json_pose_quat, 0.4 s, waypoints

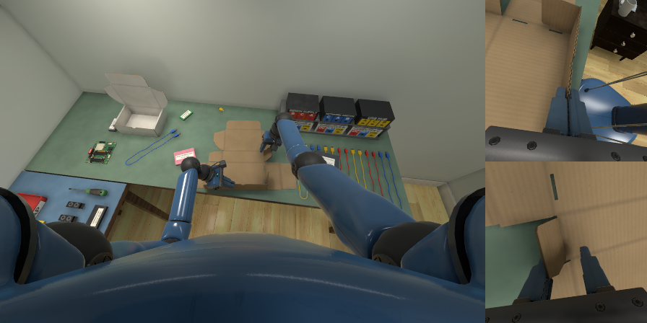R 615 -124 38, -8 26 -96, 0 97 26, 40. L 405 53 70, -7 -67 -73, -100 -1 9, 6. Base. Head 0 62. Camera 95 0 881, 47 0 -88, 0 -100 0
{"right": {"position": [0.615, -0.124, 0.038], "rotation": [0.038, 0.005, -0.991, -0.129], "gripper": 0.040}, "left": {"position": [0.405, 0.053, 0.070], "rotation": [0.286, 0.673, -0.644, 0.225], "gripper": 0.006}, "base": [0.000, 0.000, 0.000], "head": [0.000, 1.080]}

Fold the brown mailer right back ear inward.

{"right": {"position": [0.617, -0.126, 0.038], "rotation": [0.022, -0.001, -0.992, -0.127], "gripper": 0.000}, "left": {"position": [0.405, 0.053, 0.069], "rotation": [0.288, 0.672, -0.644, 0.224], "gripper": 0.000}}
